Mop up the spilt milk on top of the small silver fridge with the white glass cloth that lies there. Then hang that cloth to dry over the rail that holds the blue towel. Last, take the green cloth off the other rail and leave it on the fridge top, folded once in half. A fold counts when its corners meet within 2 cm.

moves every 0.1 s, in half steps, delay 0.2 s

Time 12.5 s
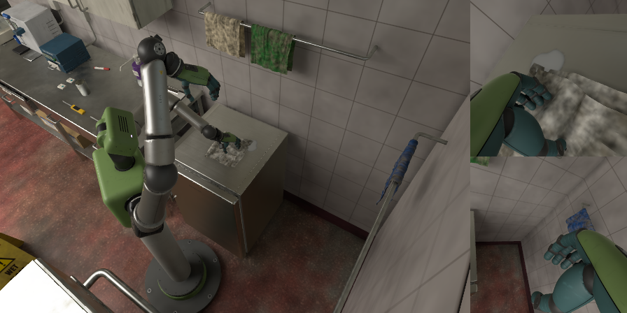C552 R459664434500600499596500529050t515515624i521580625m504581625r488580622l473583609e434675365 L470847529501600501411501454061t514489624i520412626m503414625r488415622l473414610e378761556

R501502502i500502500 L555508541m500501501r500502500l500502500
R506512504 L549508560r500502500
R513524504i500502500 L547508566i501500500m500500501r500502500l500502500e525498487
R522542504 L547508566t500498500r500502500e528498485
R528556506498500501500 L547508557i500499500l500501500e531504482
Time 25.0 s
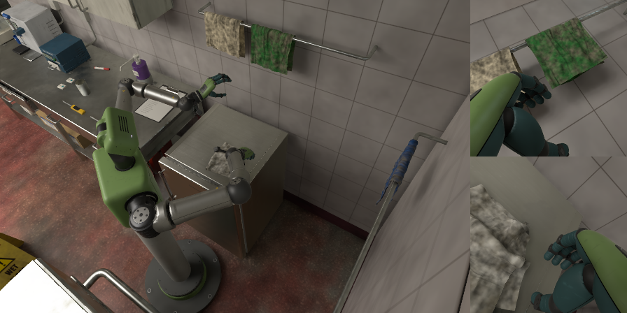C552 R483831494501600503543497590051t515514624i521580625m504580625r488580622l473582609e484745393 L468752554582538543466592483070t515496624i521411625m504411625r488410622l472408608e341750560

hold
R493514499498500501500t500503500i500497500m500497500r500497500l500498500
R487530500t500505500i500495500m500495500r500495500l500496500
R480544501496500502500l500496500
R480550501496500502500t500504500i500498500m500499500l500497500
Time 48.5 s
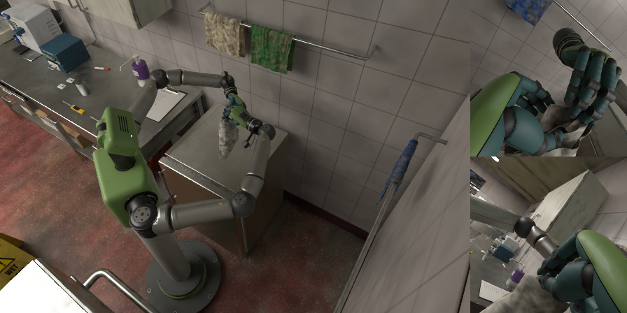C552 R468747493437557552456418536000t514539624i522549625m505551625r487547621l473549610e486750383 L476755499463528411408500538034t515478624i521428626m504428626r488427622l472425610e389731548

hold
Lt500497500i500504500m500503500r500503500l500502500
Lt500494500i500506500m500505500r500506500l500504500
Li500506500m500506500l500505500
Lt500495500i500506500m500506500r500506500l500505500
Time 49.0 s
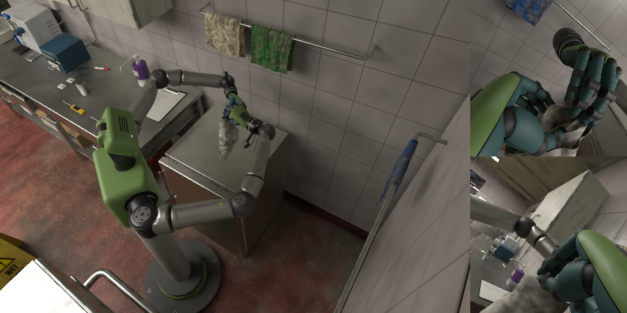C552 R468747493437557552456418536000t514539624i522549625m505551625r487547621l473549610e486750383 L476755499463528411408500538032t515476624i521430626m504430626r488429622l472426610e389731548

Lt500496500i500506500m500506500r500506500l500506500
Lt500496500i500506500m500506500r500506500l500506500
Lt500496500i500506500m500506500r500506500l501506500
Lt500496500i500506500m500506500r500506500l501506500
Lt500495500i500507500m500506500r500506500l500506500
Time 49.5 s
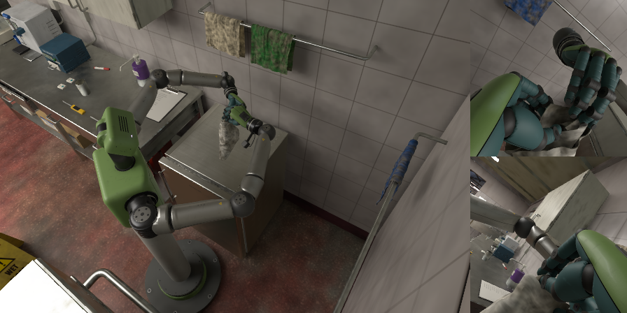C552 R468747493437557552456418536000t514539624i522549625m505551625r487547621l473549610e486750383 L476755499463528411408500538015t515469624i521439626m504439626r488438622l472435610e389731548

Lt500495500i500507500m500506500r500506500l500506500
Lt500495500i500507499m500506499r500506500l500506500
Lt500495500i500507498m500506499r500506499l500506500
Lt500495500m500506500r500506499l500506499
Lt500493499r500505500l500506499
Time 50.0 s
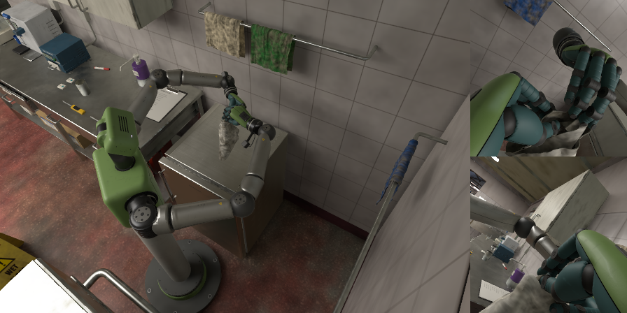C552 R468747493437557552456418536000t514539624i522549625m505551625r487547621l473549610e486750383 L476755499463528411408500538000t515463625i521449626m504449625r488448622l472445610e389731548

Li500502499m500500499
Lt502483494i499509497m500503497
Lt503471487i498516493m501507495
Lt505464481i497522490m501510495
hold
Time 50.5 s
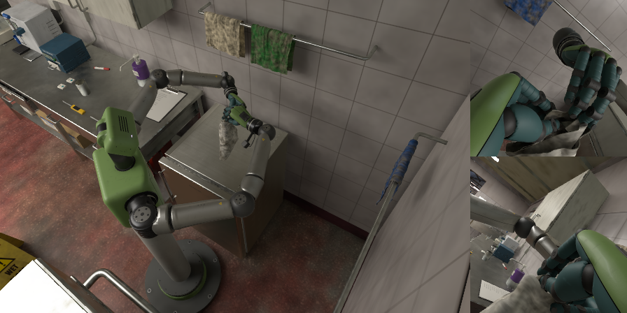C552 R468747493437557552456418536000t514539624i522549625m505551625r487547621l473549610e486750383 L476755499463528411408500538000t515460625i522448626m504451625r488453622l472451609e389731548

hold
hold
hold
hold
hold
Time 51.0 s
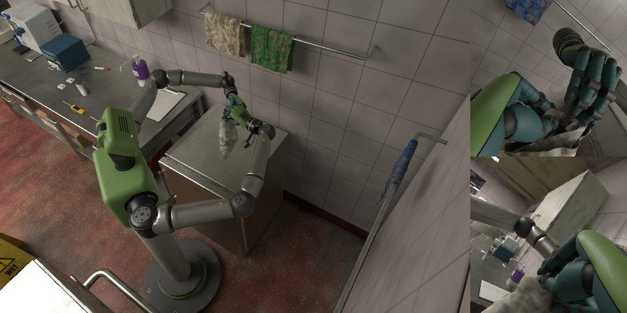C552 R468747493437557552456418536000t514539624i522549625m505551625r487547621l473549610e486750383 L476755499463528411408500538000t515458624i522447626m505450626r488453622l472451609e389731548

hold
hold
hold
hold
hold
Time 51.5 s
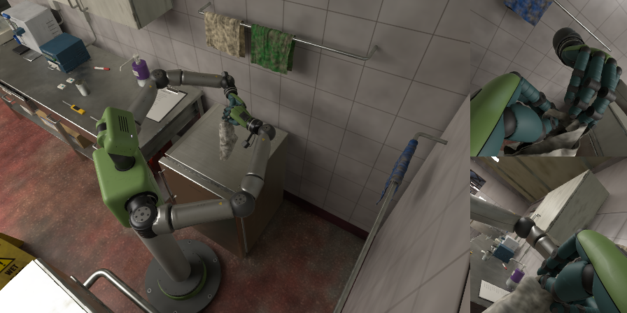C552 R468747493437557552456418536000t514539624i522549625m505551625r487547621l473549610e486750383 L476755499463528411408500538000t515458624i522447626m505450626r488453622l472451609e389731548

hold
Lt505468483
hold
hold
hold
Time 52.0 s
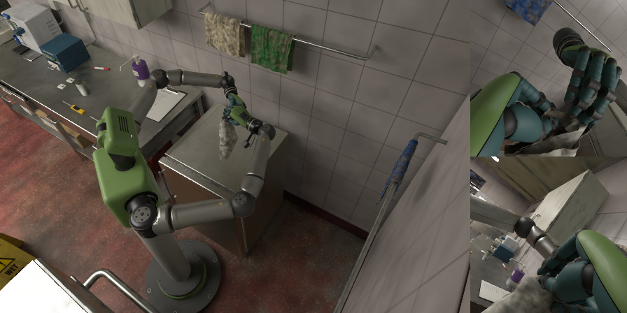C552 R468747493437557552456418536000t514539624i522549625m505551625r487547621l473549610e486750383 L476755499463528411408500538000t515457624i522447626m505450626r488453622l472451609e389731548

hold
hold
hold
hold
hold
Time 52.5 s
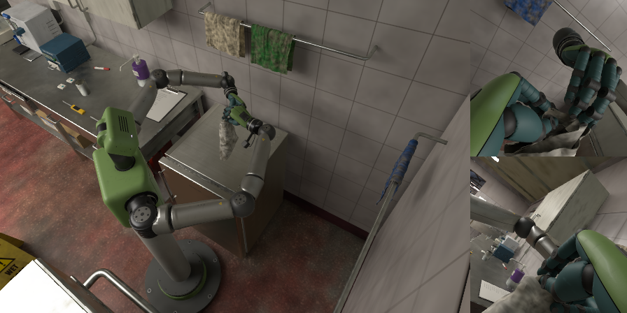C552 R468747493437557552456418536000t514539624i522549625m505551625r487547621l473549610e486750383 L476755499463528411408500538000t515457624i522447626m505450626r488453622l472451609e389731548

hold
hold
hold
hold
hold
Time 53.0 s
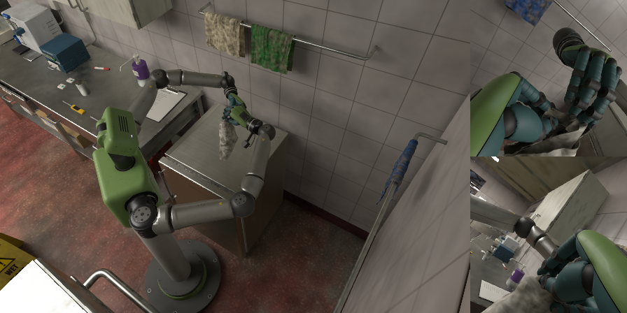C552 R468747493437557552456418536000t514539624i522549625m505551625r487547621l473549610e486750383 L476755499463528411408500538000t514457624i522447626m505450626r488453622l472451609e389731548

hold
hold
hold
hold
hold
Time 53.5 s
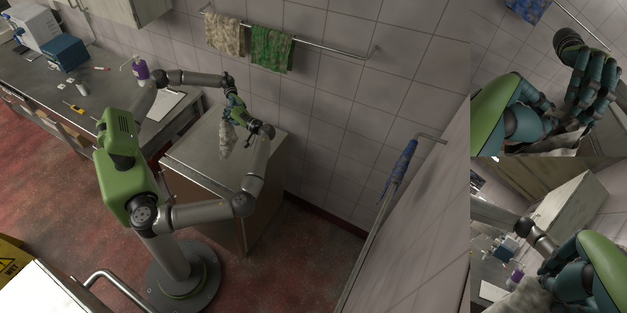C552 R468747493437557552456418536000t514539624i522549625m505551625r487547621l473549610e486750383 L476755499463528411408500538000t514457624i522447626m505450626r488453622l472451609e389731548

hold
hold
hold
hold
hold
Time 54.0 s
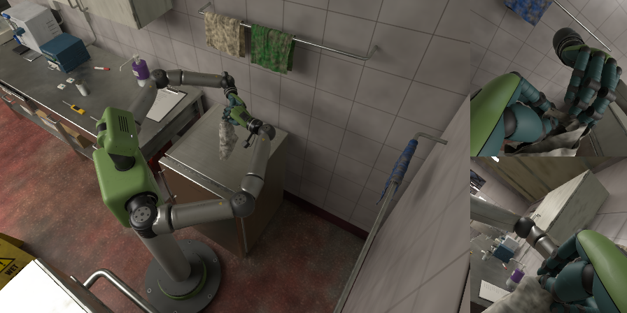C552 R468747493437557552456418536000t514539624i522549625m505551625r487547621l473549610e486750383 L476755499463528411408500538000t514457624i522447626m505450626r488453622l472451609e389731548

hold
hold
hold
R498488501 L510512493502498499500
R496478500 L522524486504496498500
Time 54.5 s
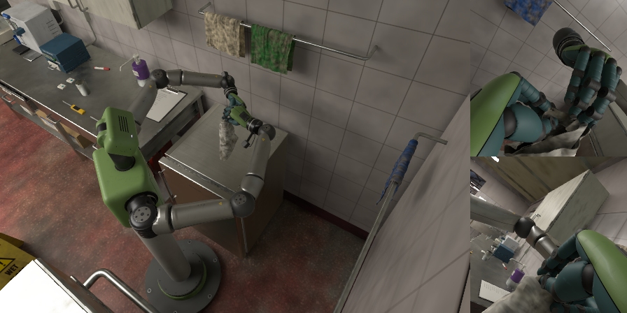C552 R468747493437557552456418536000t514539624i522549625m505551625r487547621l473549610e486750383 L476755499463528411408500538000t514457624i522447626m505450626r488453622l472451609e389731548

R494472501 L530534480505494497500
R495470503 L534538478506492495500
R495470503 L534540478506492495500
R495470503 L532542479507490496500
R495470503 L528548481507490496500
